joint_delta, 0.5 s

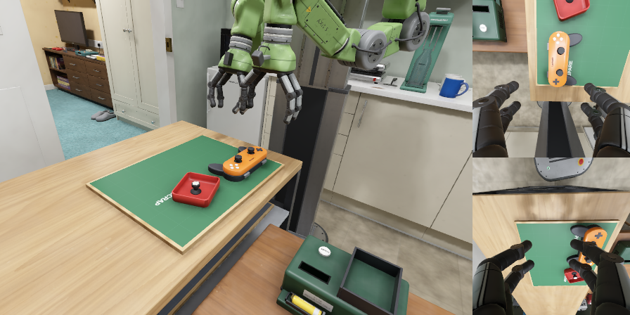R joints -19 -53 63 114 118 140 59, 342 -139 130, 27 -4 -96, 13 99 0, 60, tips 18 -38 146, 18 38 146, -18 38 146, -18 -38 147. L joints -33 -29 91 57 108 162 -137, 393 -3 159, 1 -1 -100, -13 -99 1, 104, tips 18 60 146, 18 -60 147, -18 -60 147, -18 60 147. Torso joints 767. Base. Camera 970 197 346, -80 -38 -47, -46 89 6

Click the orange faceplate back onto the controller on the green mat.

R499500500500500500501501t500500500i500500500m500500500r500500499 L500481528488491510491501t500500500i500500500m500500500r500500500 B500500500
